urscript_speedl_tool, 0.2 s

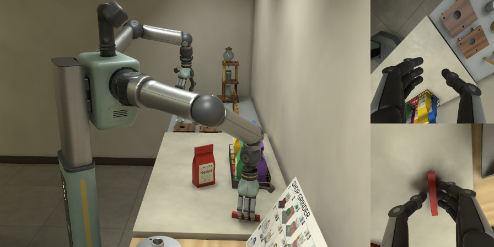R 226 797 1275, -2 100 -4, -29 -4 -96, 21, tips 0 -20 145, 23 18 147, 0 18 147, -23 18 147. L 2 547 2151, 0 100 0, 75 0 67, 38, tips 0 29 145, 23 -27 146, 0 -27 147, -23 -27 147. Base. Camera 821, 0 32 95, 100 1 0

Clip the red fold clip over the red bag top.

speedl(in_tool([0.001, 0.003, 0.008, 0.00, 0.00, 0.00]), a=5) # right
rq_move(239) # right
set_thumb([0.000, 0.028, -0.020]) # right
set_index([0.000, -0.005, -0.009]) # right
set_middle([0.000, 0.003, -0.009]) # right
set_ring([0.000, 0.000, -0.009]) # right
speedl(in_tool([0.000, 0.000, 0.000, 0.00, 0.00, 0.00]), a=5) # left
rq_move(177) # left
set_thumb([0.000, 0.000, 0.000]) # left
set_index([0.000, 0.000, 0.000]) # left
set_middle([0.000, 0.000, 0.000]) # left
set_ring([0.000, 0.000, 0.000]) # left
set_base([0.000, 0.000, 0.00])
